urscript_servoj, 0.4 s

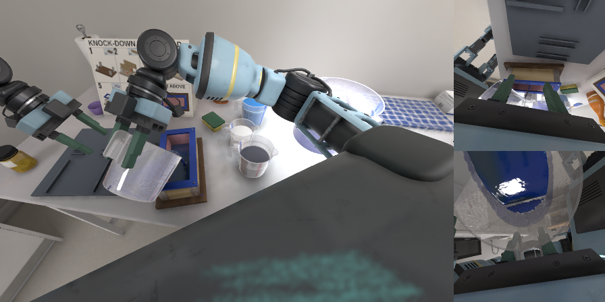R joints 94 18 -69 91 125 -76 124, 377 72 249, -49 65 -58, -80 -60 0, 35. L joints 104 31 -84 66 119 -93 94, 541 160 178, -28 -45 -85, 84 -54 1, 59. Torso joints 487. Base. Head -26 52. Camera 121 -33 504, 56 -27 -78, -44 -90 0
servoj([1.6484, 0.3177, -1.2061, 1.5965, 2.1855, -1.3242, 2.1709]) # right
rq_move(173) # right
servoj([1.8187, 0.5483, -1.4698, 1.1440, 2.0841, -1.6208, 1.6353]) # left
rq_move(118) # left
set_torso([0.487])
set_base([0.000, 0.000, 0.0000])
set_head([-0.4502, 0.9019])

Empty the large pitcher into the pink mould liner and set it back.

servoj([1.6252, 0.3264, -1.1907, 1.5876, 2.2045, -1.3247, 2.1467]) # right
rq_move(196) # right
set_head([-0.4485, 0.9016])
